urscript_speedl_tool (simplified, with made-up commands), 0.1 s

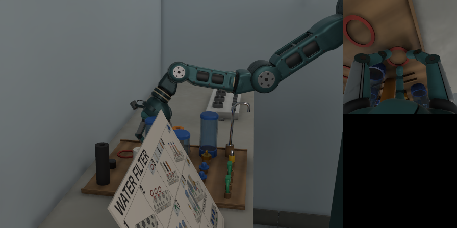R -39 529 1284, 1 100 0, 91 -1 42, 42, tips 0 -31 151, 22 13 152, -26 15 152. Base. Camera 554, 0 31 95, 100 -1 0

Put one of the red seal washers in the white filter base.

speedl(in_tool([0.016, 0.022, -0.060, 0.00, 0.00, 0.03]), a=5)
rq_move(208)
set_thumb([0.000, 0.010, 0.000])
set_index([-0.011, -0.010, -0.004])
set_middle([0.010, -0.005, -0.005])
set_base([0.000, 0.000, 0.00])
